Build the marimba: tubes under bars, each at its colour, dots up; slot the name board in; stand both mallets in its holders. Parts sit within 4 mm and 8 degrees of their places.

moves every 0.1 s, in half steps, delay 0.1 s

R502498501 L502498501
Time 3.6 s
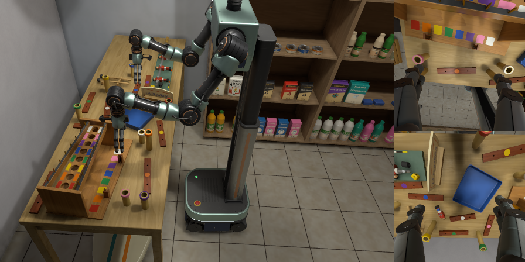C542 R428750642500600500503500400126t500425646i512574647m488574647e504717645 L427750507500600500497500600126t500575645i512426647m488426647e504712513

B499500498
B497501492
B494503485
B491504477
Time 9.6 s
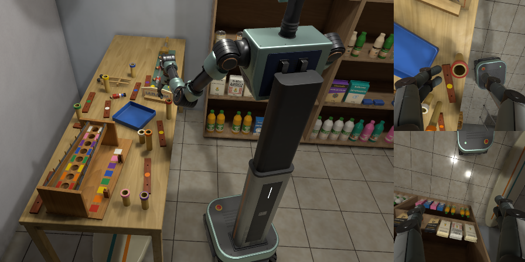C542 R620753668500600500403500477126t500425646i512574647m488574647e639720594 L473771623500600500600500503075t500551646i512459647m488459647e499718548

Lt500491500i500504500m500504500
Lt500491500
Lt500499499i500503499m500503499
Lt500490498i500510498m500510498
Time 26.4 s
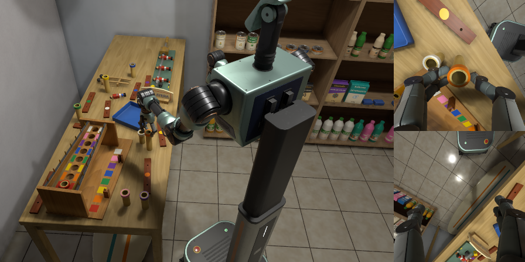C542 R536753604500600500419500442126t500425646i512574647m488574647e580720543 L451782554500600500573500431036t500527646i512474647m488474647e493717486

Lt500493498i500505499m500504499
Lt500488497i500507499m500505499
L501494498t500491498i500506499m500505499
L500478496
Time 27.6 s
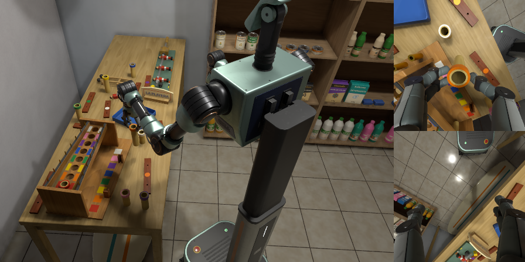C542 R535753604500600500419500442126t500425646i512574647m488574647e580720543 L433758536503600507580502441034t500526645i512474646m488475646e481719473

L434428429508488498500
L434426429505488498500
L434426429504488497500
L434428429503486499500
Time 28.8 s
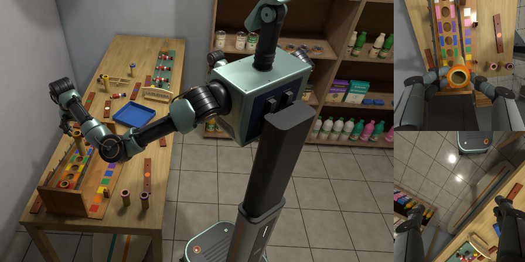C542 R535753604500600500419500442126t500425646i512574647m488574647e580720543 L385726485501600505598500480034t500526645i512474646m488475646e444691433

L453528423493476501500
L469530443496482500500
L484534462497488501500
L494532481
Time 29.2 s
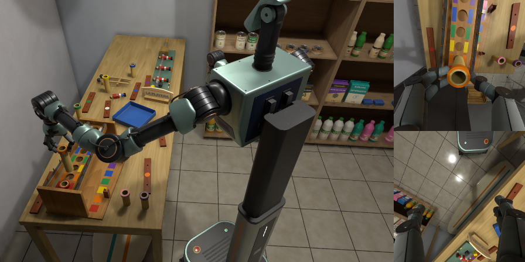C542 R535753603500600500419500442126t500425646i512574647m488574647e580720543 L375733470501600501600499496034t500526645i512474646m488475646e442687430

L501526494
L504512500
hold
hold
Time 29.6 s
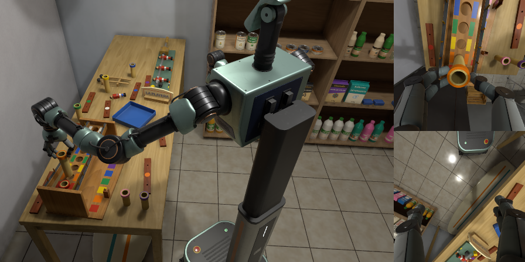C542 R535753604500600500419500442126t500425646i512574647m488574647e580720543 L374739469501600500600499497034t500526645i512474646m488475646e443689430

hold
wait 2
L504496500
L506496501
hold
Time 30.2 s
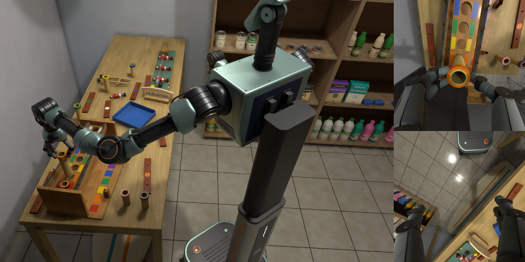C542 R535753604500600500419500442126t500425646i512574647m488574647e580720543 L374739469500600500600500497034t500526645i512474646m488475646e443689430

hold
L505496498
hold
hold
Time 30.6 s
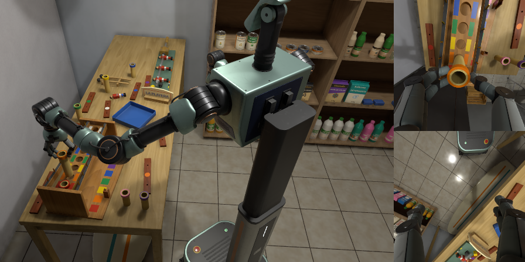C542 R535753604500600500419500442126t500425646i512574647m488574647e580720543 L374739469500600500600500497034t500526645i512474646m488475646e443689429

L505502498
L505510498501500503500
L505514498
L505516498
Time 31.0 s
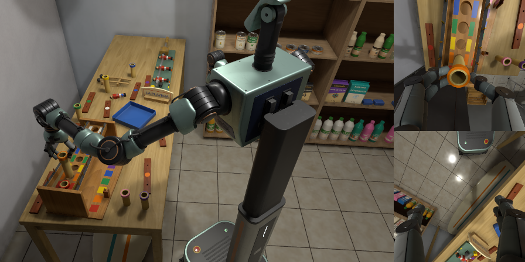C542 R535753604500600500419500442126t500425646i512574647m488574647e580720543 L374741469500600500600500497034t500526645i512474646m488475646e443689429

L504520500
L504524500
L503538499
L504556497
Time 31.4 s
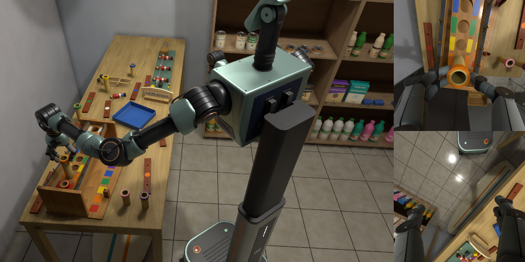C542 R535753604500600500419500442126t500425646i512574647m488574647e580720543 L374746469499600500600501497034t500526645i512474646m488475646e444691429

L504566500
L503566499
L504564500
L504562500
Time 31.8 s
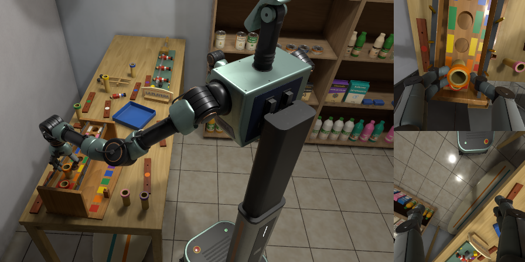C542 R535753604500600500419500442126t500425646i512574647m488574647e580720543 L374761469500600500600500497034t500526645i512474646m488475646e446695433

L503546499
L504530500t500492498i500507499m500506499
L504514497t500497500i500502500m500502500
Lt500501500i500499500m500499500
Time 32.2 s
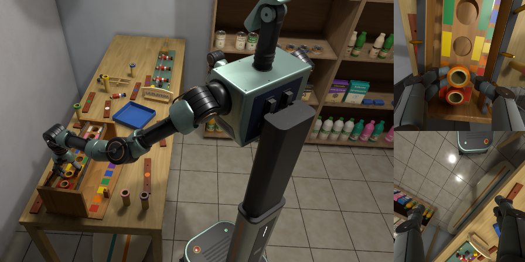C542 R535753604500600500419500442126t500425646i512574647m488574647e580720543 L374771469500600500600500497034t500526645i512474647m488475646e447698438

L503496499t500502500i500498500m500498500
Lt500503500i500497500m500497500
Lt500503500i500497500m500497500
hold
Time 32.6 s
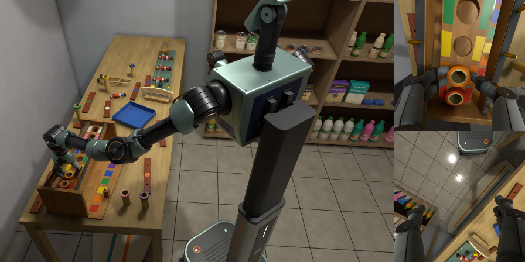C542 R535753604500600500419500442126t500425646i512574647m488574647e580720543 L374771469499600500600501497040t500529646i512471647m488472647e447698439

L504494500
L505478498
L504458497t500501500
L505442498m500499500
L510432503t500504500i500497500m500496500
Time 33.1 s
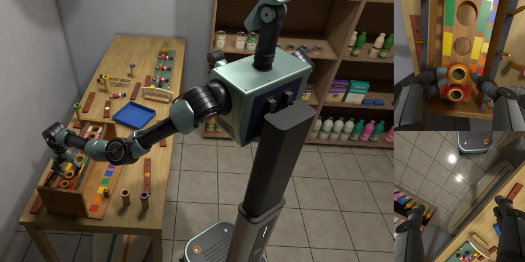C542 R535753604500600500419500442126t500425646i512574647m488574647e580720543 L374767469499600500600501497043t500530646i512470647m488471647e447698436

L529440513499504497500t500505500i500496500m500495500
L554456522499510497500
L582478533498512499500
L608492539498514499500
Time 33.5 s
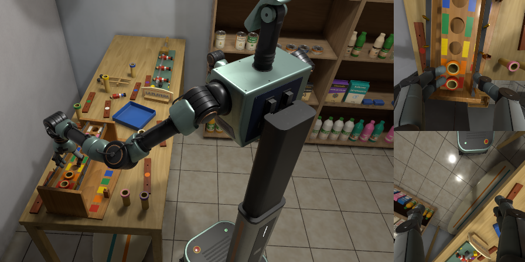C542 R535753604500600500419500442126t500425646i512574647m488574647e580720543 L380755471500600500600500494051t500535646i512467647m488467647e448696429

L614502541498514499500
L607510537502512501500
L594536536507508499500
L580560533509504496500
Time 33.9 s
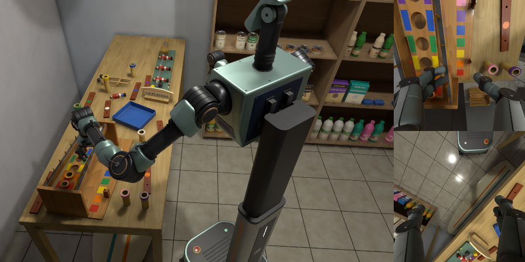C542 R535753604500600500419500442126t500425646i512574647m488574647e580720543 L400755479499600498599500485052t500535646i512466647m488466647e454700419

L564570529509502496500
L549564526510502498500
L535548519507502499500
L524528510505500498500
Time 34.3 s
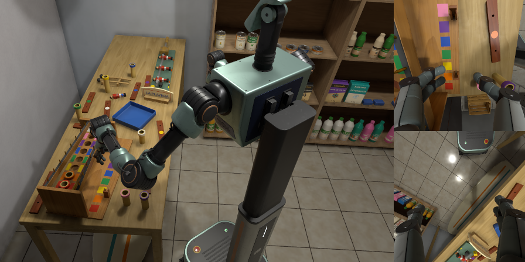C542 R535753604500600500419500442126t500425646i512574647m488574647e580720543 L416770487501600505598500481052t500535646i512466647m488466647e464709419

L512510504
L505502498
hold
hold
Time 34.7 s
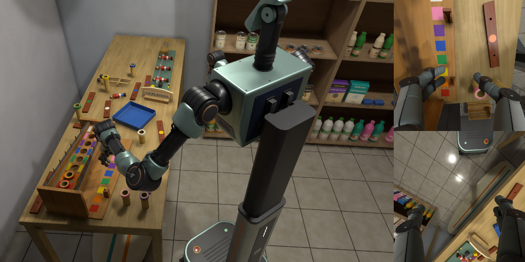C542 R535753604500600500419500442126t500425646i512574647m488574647e580720543 L419774488502600508598500481052t500535646i512466647m488466647e466712420

hold
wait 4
L500498500 B501499501
B504496505
B508491510
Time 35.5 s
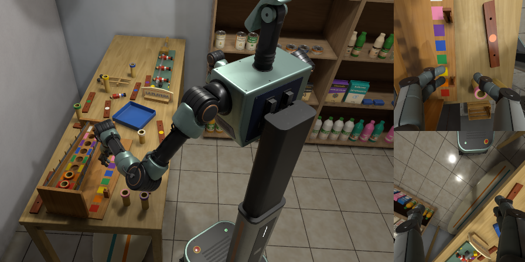C542 R535753604500600500419500441126t500425646i512574647m488574647e580720543 L419774488502600508598500481052t500535646i512466647m488466647e466712420

B513485515
B518480520
L506496506 B523476525
B527472529
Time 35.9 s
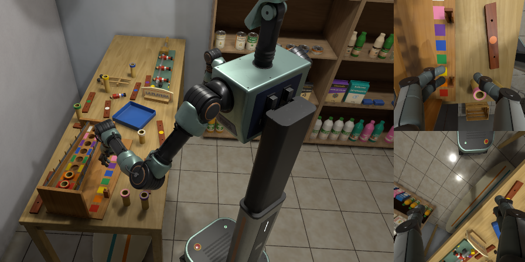C542 R531753609500600500422500438126t500425646i512574647m488574647e578720551 L420774489501600508599500486052t500535646i512466647m488466647e470712424

B530468533
B534464538
B537461542
B540459544
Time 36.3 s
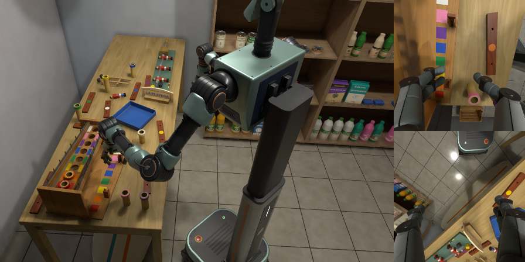C542 R520753624500600500428500430126t500425646i512574647m488574647e573720570 L421774493501600508600500496052t500535646i512466647m488466647e478712432

B543456547
B546453551
B547452552
B549450554
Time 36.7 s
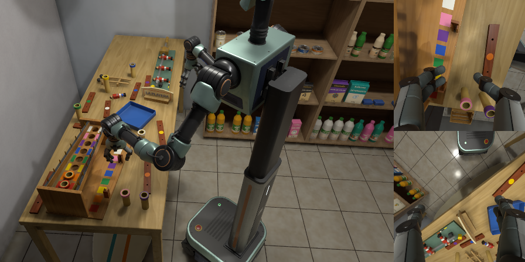C542 R502753641500600500439500421126t500425646i512574647m488574647e562720596 L423774498499600508599500510052t500535646i512466647m488466647e488712446

B551448556
B551448557
B550450554
B551449555
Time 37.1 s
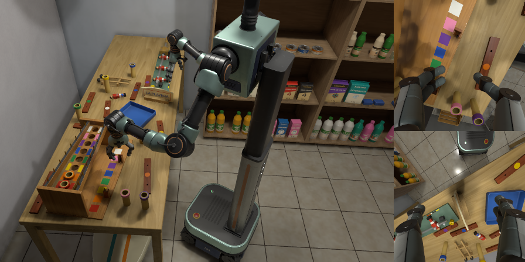C542 R478753658500600500453500412126t500425646i512574647m488574647e544720623 L424774504498600508596500527052t500535646i512466647m488466647e496712463

B550449554
B549450554
B547452552
B545454551
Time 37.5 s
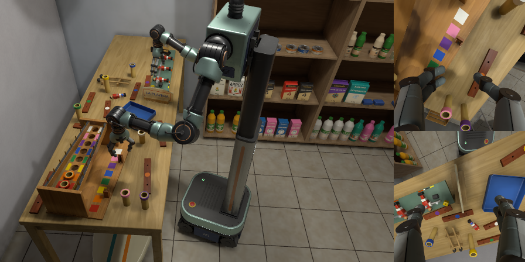C542 R451753671500600500468500405126t500425646i512574647m488574647e523720648 L424774510497600507591500542052t500535646i512466647m488466647e502712482

B542457546
B540458544
B536462541
B533466537
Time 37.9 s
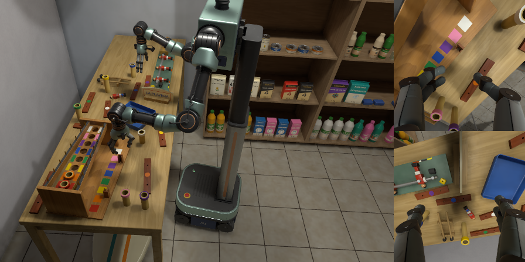C542 R427753679500600500482500402126t500425646i512574647m488574647e501720666 L423774515496600507584500555052t500535646i512466647m488466647e504712498

B529470532
B525473528
B520478523
B516483518
